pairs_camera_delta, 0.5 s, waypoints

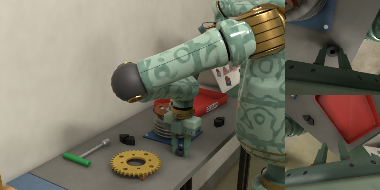R 312 -136 1488, 0 95 32, -43 -28 86, 30. L 123 179 1183, -1 95 31, 83 18 -53, 30. Base. Camera 1402, 0 -95 -32

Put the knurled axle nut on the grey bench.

R: position x=+0 y=+0 z=+0 | L: position x=+0 y=+0 z=+0 rotation rx=+0.0 ry=-0.1 rz=+0.0 grip=+13
